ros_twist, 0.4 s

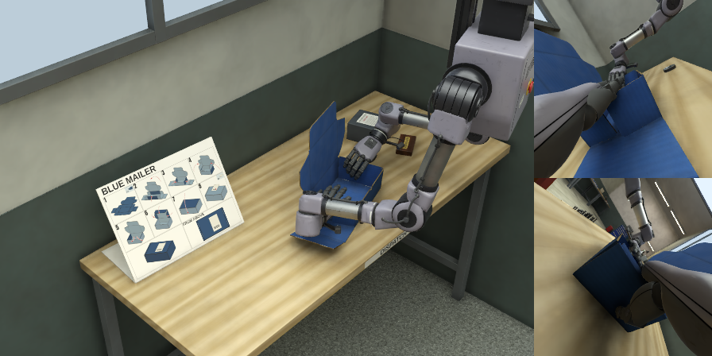R 415 -129 30, 34 35 -87, -6 94 35, 13, tips 13 38 123, 22 66 123, 5 66 125, -13 67 121, -33 69 109. L 385 121 21, -6 -52 -85, -17 85 -50, 29, tips 56 -104 74, 30 -143 97, 5 -153 102, -20 -145 98, -44 -122 85. Base. Camera -286 1792 1451, 39 -71 -58, -88 -48 -1

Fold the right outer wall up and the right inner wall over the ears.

right_twist: {linear: {x: -0.001, y: 0.001, z: 0.000}, angular: {x: -0.32, y: -0.25, z: -0.04}}
right_gripper: {position: 0.000}
right_thumb: {thumb_x: 0.000, thumb_y: 0.000, thumb_z: 0.000}
right_index: {index_x: -0.001, index_y: 0.004, index_z: 0.001}
right_middle: {middle_x: 0.000, middle_y: 0.000, middle_z: 0.000}
right_ring: {ring_x: 0.000, ring_y: 0.000, ring_z: 0.000}
right_little: {little_x: 0.000, little_y: 0.002, little_z: 0.002}
left_twist: {linear: {x: 0.000, y: 0.000, z: 0.000}, angular: {x: 0.00, y: 0.00, z: 0.00}}
left_gripper: {position: 0.029}
left_thumb: {thumb_x: 0.000, thumb_y: 0.000, thumb_z: 0.000}
left_index: {index_x: 0.000, index_y: 0.000, index_z: 0.000}
left_middle: {middle_x: 0.000, middle_y: 0.000, middle_z: 0.000}
left_ring: {ring_x: 0.000, ring_y: 0.000, ring_z: 0.000}
left_little: {little_x: 0.000, little_y: 0.000, little_z: 0.000}
cmd_vel: {linear: {x: 0.000, y: 0.000}, angular: {z: 0.000}}
